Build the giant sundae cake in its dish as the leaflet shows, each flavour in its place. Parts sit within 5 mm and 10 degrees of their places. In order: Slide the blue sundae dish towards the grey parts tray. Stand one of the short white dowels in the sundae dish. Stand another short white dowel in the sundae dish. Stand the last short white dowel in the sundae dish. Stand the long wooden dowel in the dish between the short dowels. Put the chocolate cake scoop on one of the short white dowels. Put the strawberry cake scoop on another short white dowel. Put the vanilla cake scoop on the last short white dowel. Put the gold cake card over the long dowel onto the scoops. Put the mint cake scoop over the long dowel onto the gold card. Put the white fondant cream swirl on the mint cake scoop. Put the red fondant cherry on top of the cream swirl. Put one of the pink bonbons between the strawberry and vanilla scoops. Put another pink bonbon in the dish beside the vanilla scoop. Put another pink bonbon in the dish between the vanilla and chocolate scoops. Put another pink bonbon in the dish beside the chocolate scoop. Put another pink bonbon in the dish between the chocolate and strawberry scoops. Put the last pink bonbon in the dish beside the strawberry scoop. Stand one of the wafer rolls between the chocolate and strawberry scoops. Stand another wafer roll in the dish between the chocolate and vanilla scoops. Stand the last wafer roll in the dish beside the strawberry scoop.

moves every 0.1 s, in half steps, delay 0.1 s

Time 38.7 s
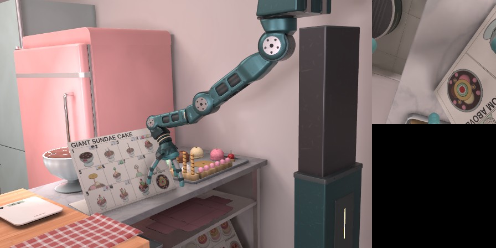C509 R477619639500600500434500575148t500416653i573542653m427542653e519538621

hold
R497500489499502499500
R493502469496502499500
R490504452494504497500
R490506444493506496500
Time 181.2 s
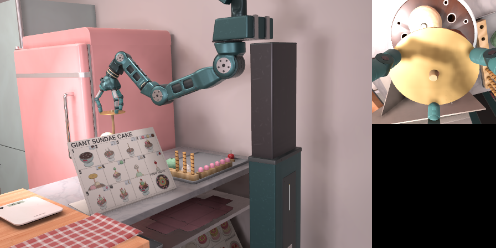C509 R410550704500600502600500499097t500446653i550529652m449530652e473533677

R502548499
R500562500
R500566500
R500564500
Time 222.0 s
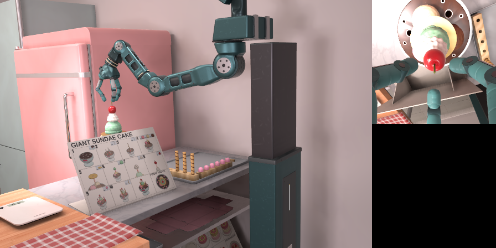C509 R410537704501600500600499492046t500468652i527516653m473516652e470523679

hold
hold
R504488502
R508478504501500502500t500501500i497498499m503498499
R526482510502502506500t500504499i494496498m506497498
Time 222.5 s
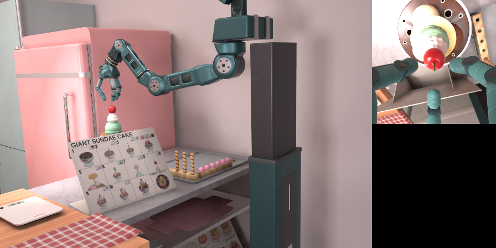C509 R410536704501600500600499492046t500468652i527516653m473516652e470522679

R543496517503502508500t500501500i498499499m501499500
R562514525502502509500i502501501m498501501
R577530531503504510500i504502501
R587546534503506510500
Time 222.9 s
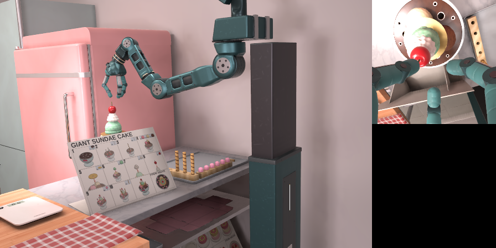C509 R418534707495600502599505491041t500470652i524514652m475514652e474529682

R590556534503506508500
R590562534502504506500
R589564532502504503500
R587564531503504500500
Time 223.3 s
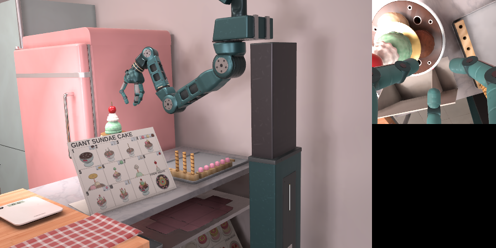C509 R436545715488599505598512488044t500470652i527515652m474515652e487546687

R583566529502506499500
R584566526500506497500
R585566525502504496500
R586566522502504493500
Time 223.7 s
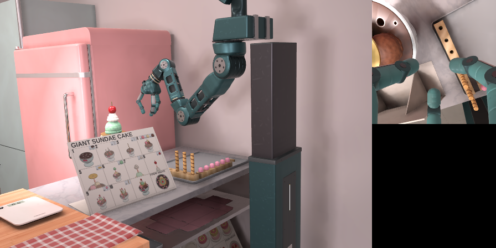C509 R455559721488599507598513484044t500470652i527515653m474515652e502560687

R586568519501504492500
R586566517503504490500
R588564515501504489500
R589562514501504489500
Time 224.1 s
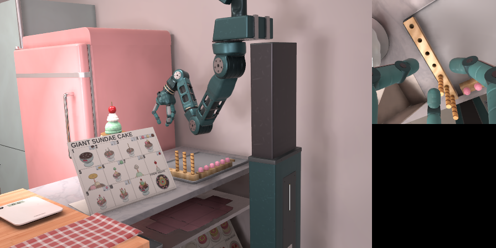C509 R473573725493599509598509482044t500470652i527515653m474515652e515571683

R593562512501504489500
R593560509502504486500
R593556506502504486500
R593554506503502488500
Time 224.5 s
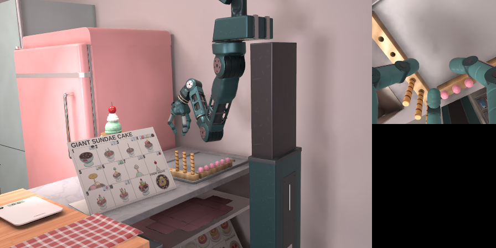C509 R493587728501599510598501479044t500470652i527515653m474515652e527578677

R595554505503502488500
R596552504501502489500
R599550504501504489500
R599550507503504490500
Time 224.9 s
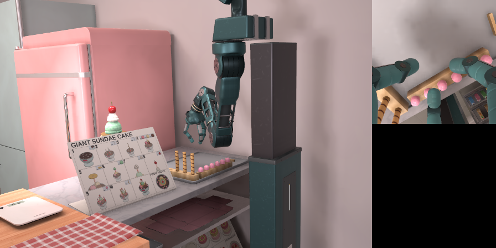C509 R514598729510599511597493477044t500470652i527515653m474515652e536583669

R596550506504502492500
R592548507505502494500
R584544511506504495500
R570538512506504495500
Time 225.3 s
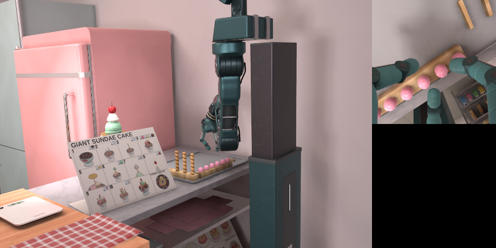C509 R535609730515598514596489475044t500470652i527515653m474515652e543585662

R553532512505504496500
R534524511503504498500
R522516508503502500500
R511508504
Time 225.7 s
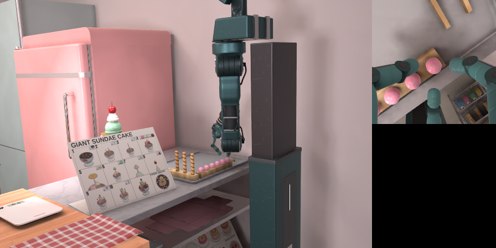C509 R547616733517597516595488472044t500470652i527515653m474515652e546586659

R504502502502500499500
R500500500
hold
hold
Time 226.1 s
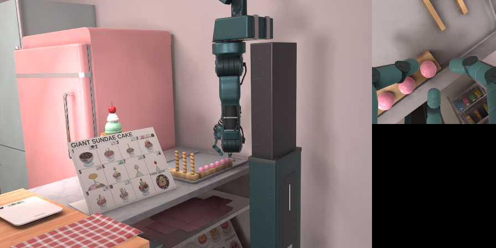C509 R548617734518597517595488471044t500470652i527515653m474515652e546586659

hold
R499510498t500504500i496497500m504498500
R498522497498500501500
R498528497t500504500i496497500m504498500
R499528498t500504501i496497500m504498500
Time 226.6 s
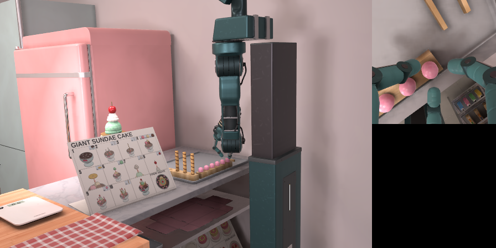C509 R548619733517597517595488471038t500473652i524514653m476514652e546586658

R500522500t500504501i496497500m504498500
R500516500t500504500i496497500m504498500
Rt500506500i495497500m504498500
Rt500506500i495497500m504498500
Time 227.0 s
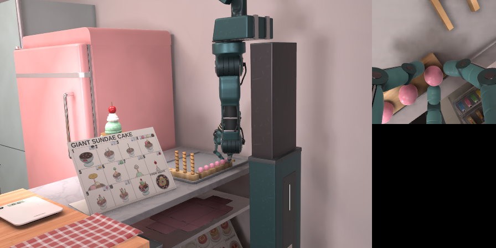C509 R548624733517597517595488472028t500477653i519511653m481511652e546587657

Rt500505500i495497500m504498500
Rt500506500i495497500m499500500
Rt500503498i497498498m504498498
Rt500505497i493496496m508495496
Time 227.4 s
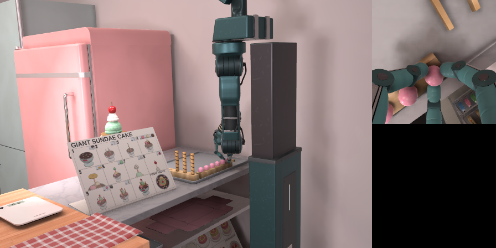C509 R548624733517597517595488472020t500483653i515509654m482510653e546587656

Rt500503498i495497497m507496497
hold
R500498500
R500486500
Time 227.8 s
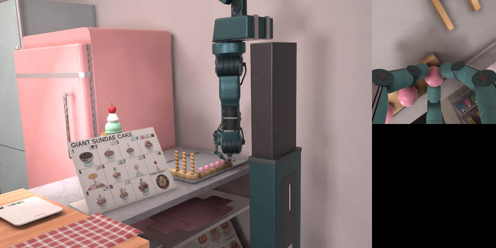C509 R548624733517597517595488472019t500483652i515508653m483510652e546587656

R500474500
R497462500
R490458497500498500500
R474460495500494500500
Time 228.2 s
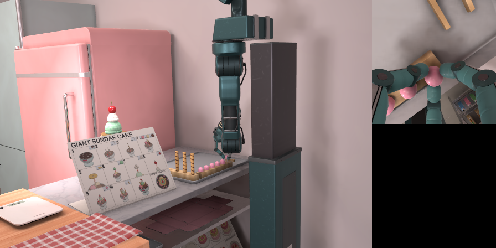C509 R548619733517597517595488471019t500483653i515508653m483510652e546586658

R452464494500492500500
R429464490501488502500
R415462485501486502500
R405460482501484502500
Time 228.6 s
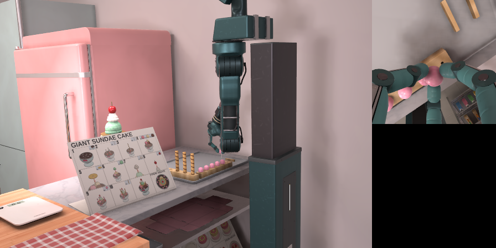C509 R538611732516597519597488477019t500483653i515508653m483510652e544586660

R402460482500484503500t500504498i494497497
R401460480501484504500i495498497
R401460480502484506500i494498497
R400462479502484506500t500505498i494497497m507496497
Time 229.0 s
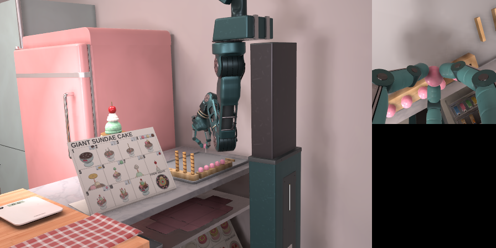C509 R517602728512597521599490488019t500483652i514508652m483510652e538585663

R400462479501484504500i493497497m508495497
R402460478501484504500i493497497
R403460476504484505500i493497497
R404460474504486505500i493497497
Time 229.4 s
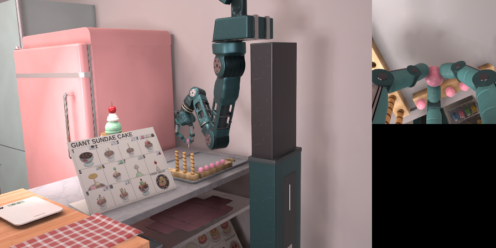C509 R496594723507597524600493500018t500484652i514508652m483510653e530583667

R404458471502486506500t500503498i495499498m505497497
R405456470502486506500i495499498
R405456470502486506500t500503499i495499498
R406456467502486506500i495499498
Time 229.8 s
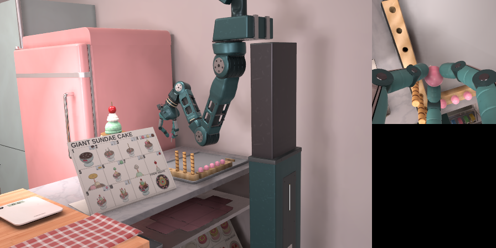C509 R475585717501596527599496510019t500483652i515508652m483510652e518579670

R407454466504486505500
R409454464504488505500
R411452463501488504500
R411450460501488504500i496499498
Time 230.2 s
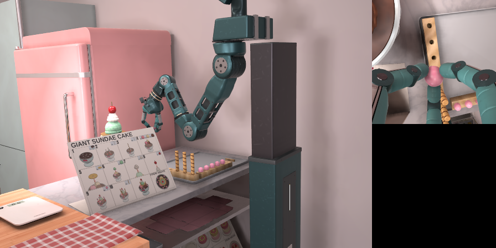C509 R455575710496596529598498520019t500483652i515508652m483510652e505573671

R414448458502488503500i496499498
R414450455502488503500i495499498
R416450454502488503500i495499499m506496498
R415450452502488503500i495499499
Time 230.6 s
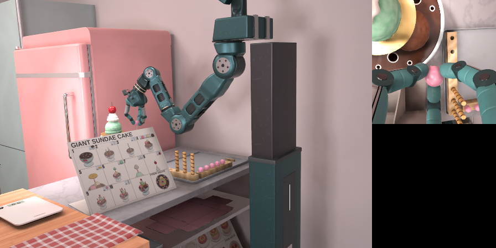C509 R436565702492595529596500528019t500483652i515509652m483510652e491564670

R415454449501488502500i495499498
R415464449499488498500i495499498m506496497
R418476453499490496500t500504498i494498497
R422496462498490494500i494498497m507495496
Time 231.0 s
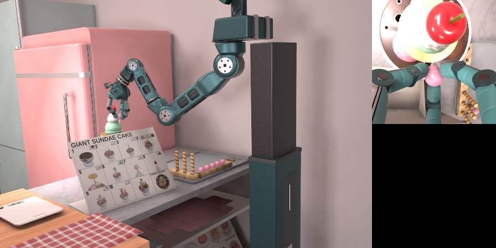C509 R418555691489595529593499536019t500483652i515508652m483510653e478553665

R428520472495490494500t500505498i493498497m508495496
R435548488494492492500i493498497
R440570498493492491500i493498498
R448580508493494491500i493498498m507495497
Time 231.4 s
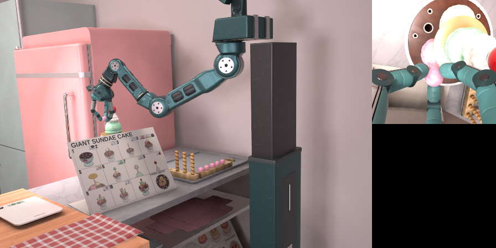C509 R403559684494596526590495542018t500483652i515508652m483510652e471544661

R455580514492494493500i493498498
R467570516494496495500i493498497
R477554516496498498500i493498497m508495496
R484540512497498500500i493498497m508495496
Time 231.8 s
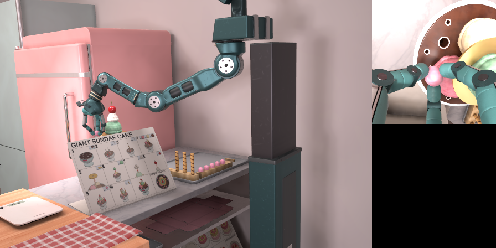C509 R393575686500598521588490546018t500484652i515508653m483510653e468538663

R490530510497498500500i493498497m508495496
R495516506i494498497
Rt500503498i496499498m505496497
R500502500i496499498
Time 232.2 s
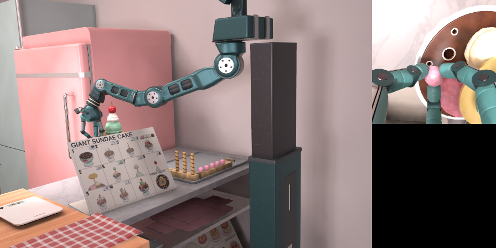C509 R391581688501598519587490547018t500484652i514508652m483510652e467534664

Rt500503499i496499498m506496497
Ri496499498m506496497
R502504499500500497500i496499498m506496497
R502508499498500494500i495499498m506496497
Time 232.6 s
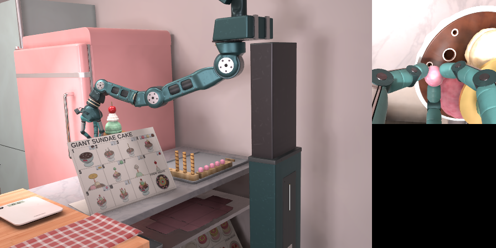C509 R390581688500598519587491548019t500483652i515509652m483510652e467534664

R500510497499500496500i495499498m506496497
R500510500i495499498m507496497
R502512499i495499498
R500510500i495499498
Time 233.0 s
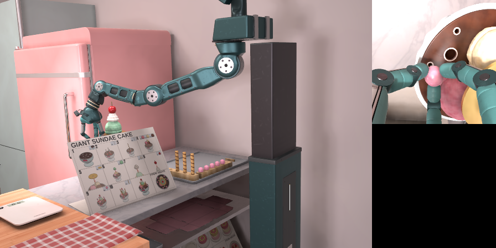C509 R391584688503598518587488548019t500483652i515509652m483510652e467532664

R500510500t500504498i495499498
R500510500i495499498m507495497
R500512500i495499498
R500512500i494499498
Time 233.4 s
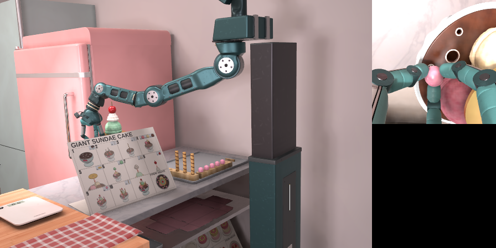C509 R391586688503598518587488547019t500483652i515509652m483510652e467533664

R500512500i494499498
R500512500i494499498m508495496
R500512500i494499498
R500510500t500504498i494498498
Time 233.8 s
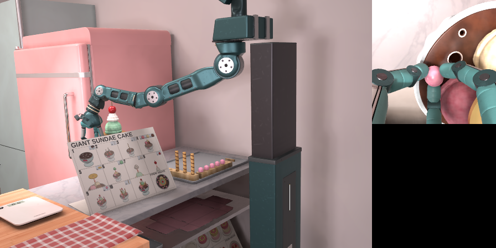C509 R391588688503598518587488547019t500483652i515509652m483510652e467533664

R500510500i494498498
R500508500t500505498i493498497
Ri493498497m507495496
Ri493498498
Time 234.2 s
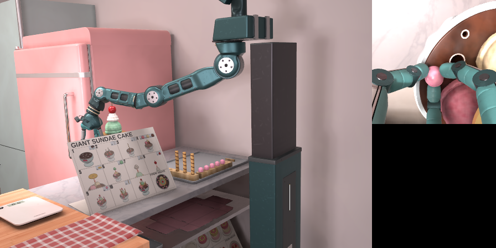C509 R391590688503598519587489548018t500484652i515508652m483510652e467533664

Ri494498498
Ri494499498
Rt500502499i497499499m503498499
Rt500499500i500500499m500500501
R501498502i501501500m499500500
R501490502t500498500i501501500m499501500
R500478500t500498500i502501500m498501499
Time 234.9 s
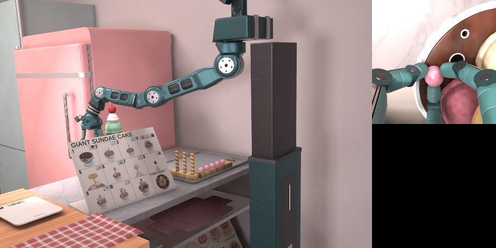C509 R391590688503598518587488548021t500482652i516509652m482510653e467533664

R500470500t500497500i503502500m497502500
R500470500t500496500i504502500
R500478500t500496500m499500500
R500486500
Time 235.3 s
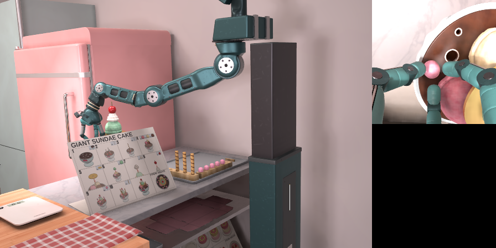C509 R391584688503598519587489548028t500478652i519511652m479512652e467533664

hold
hold
hold
R500498500t500499500i501501500m499500500
R502486499t500493500i506504500m494503500
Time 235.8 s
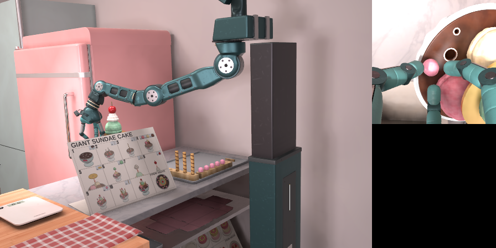C509 R391583688503598518587488548030t500476652i520512652m479512652e467532664

R502468499
R503450498
R506432498502502499500
R514416495503504500500
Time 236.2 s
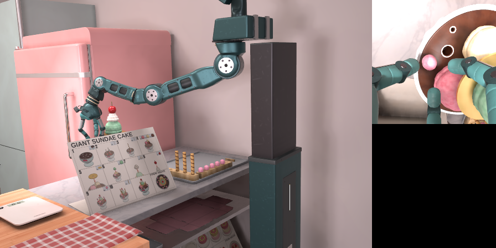C509 R391577687503598518587489548043t500470652i526515652m474515652e466531664

R524402492507506502500
R543404490511510504500
R559416487515514506500
R572442492518516506500
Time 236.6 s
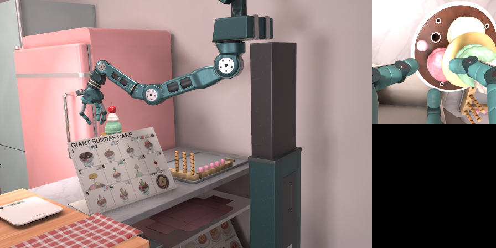C509 R396558686501597523590489543044t500469652i526515652m474515652e466532663

R581468500518518506500
R591498516516520508500
R596520529513520507500
R594540543512518506500
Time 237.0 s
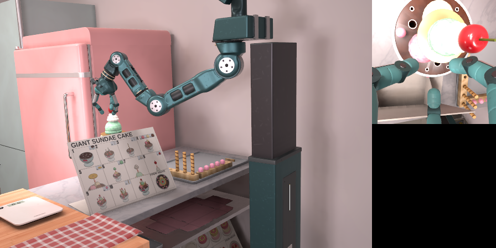C509 R412550686498594535595491530044t500469652i526515652m474515652e471545660

R587552554509516505500
R580558564504514505500
R574558566501512504500
R570560570499510506500
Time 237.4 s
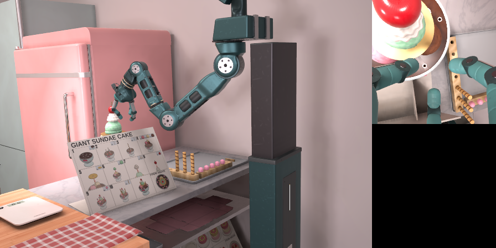C509 R431559697497591541598495518044t500469652i526515652m474515652e484560663

R568560571496508505500
R570558570496508505500
R570556570495506506500
R573554568495504506500
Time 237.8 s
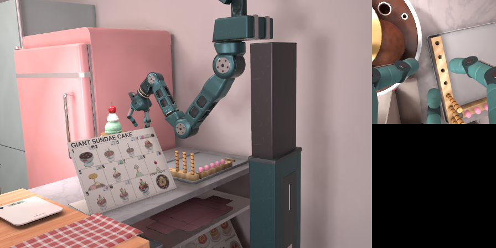C509 R446572712496592539599499512044t500469652i526515652m474515652e499571668

R577554567494504505500
R582552560492504506500
R587550554493504508500
R593546544495504506500
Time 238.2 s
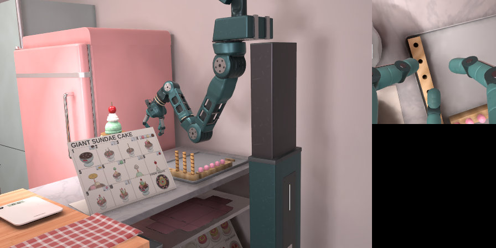C509 R462583726492594535599505509044t500469652i526515652m474515652e514577672

R597544536495504506500
R601542525496504505500
R605540515496504505500
R608536505498502504500
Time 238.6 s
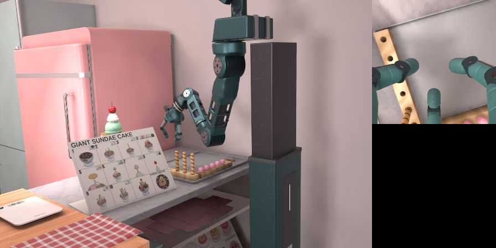C509 R482593734488594531599510506044t500469652i526515652m474515652e528581670

R607534498500502503500
R607536491500504503500
R606536483
R605536479
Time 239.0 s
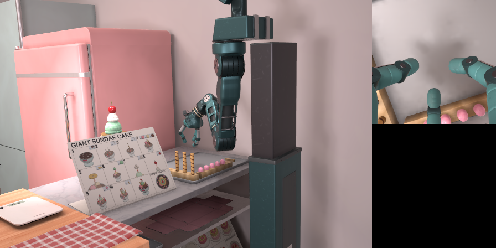C509 R505600734485594531599514504044t500469652i526515652m474515652e539585662

R603538476500502497500
R596540474501502494500
R587540475499500493500
R571536480498498491500
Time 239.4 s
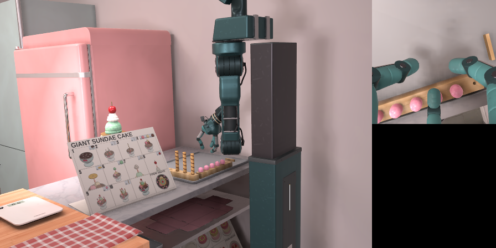C509 R527608728486594531599514503044t500469652i526515652m474515652e545588653

R556530484497498492500
R540522489497498492500
R525516493
R510510497
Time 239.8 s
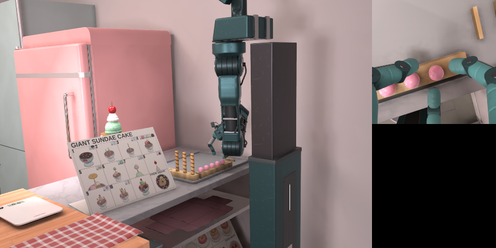C509 R540615725490595530599509504044t500469652i526515652m474515652e546588650

hold
R500500500
hold
R500500500t500502500i498499500m502499500
R500510500t500504500i496498500m504498500
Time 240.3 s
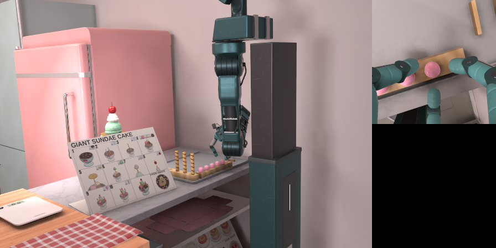C509 R541616724491595530600508504044t500469652i526515652m474515652e546588650

R500522500t500504500
R500528500t500504500i496498500m504498500
R500528500t500504500i496498500m504498500
R500522500t500504500i496498500m504498500
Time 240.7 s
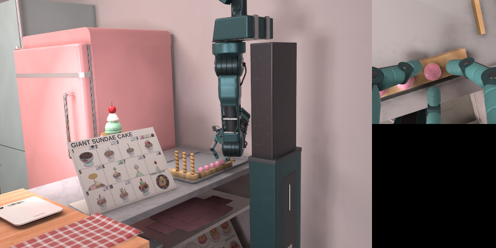C509 R541620724491595530600508505035t500474652i523513652m478513652e546588648

R500514500t500504500i496498500m504498500
R500506500t500504500i496498500m504498500
Rt500504500i496498500m504498500
Rt500504500i496498500m504498500
